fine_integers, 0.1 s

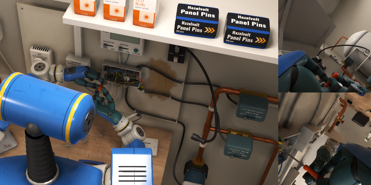R 595 -77 304, 24 19 95, 17 96 -23, 0, tips 14 38 124, 16 56 126, 6 44 63. L 616 -75 312, 3 -86 -52, 9 52 -85, 4, tips 16 -34 124, 16 -61 126, 6 -45 63. Camera -590 -215 1515, 70 0 -71, 6 -100 6
59546,-7676,30415,-2141,2192,-1943,0,1376,3785,12379,1604,5630,12597,648,4439,6326,61584,-7496,31172,950,26768,-15089,412,1646,-3356,12398,1636,-6056,12562,644,-4482,6269

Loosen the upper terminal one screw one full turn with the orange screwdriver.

59918,-8036,30350,-3928,2361,-2138,0,1899,7084,10660,2298,2139,10583,646,4444,6321,61716,-7614,31086,1242,27811,-12615,416,1544,-3255,12399,1540,-6041,12560,644,-4281,6973
